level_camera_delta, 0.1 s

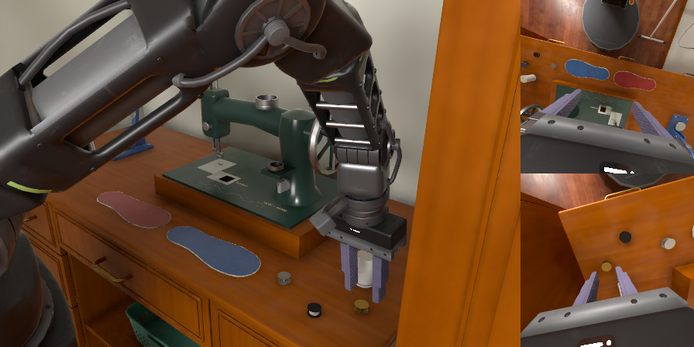R 163 470 620, 11 98 13, -75 0 66, 38. L -172 203 891, 0 100 0, -75 0 66, 110. Camera 515, 0 40 92, 100 1 0

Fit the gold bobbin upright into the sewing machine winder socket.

R500507499 L500500500500500500500
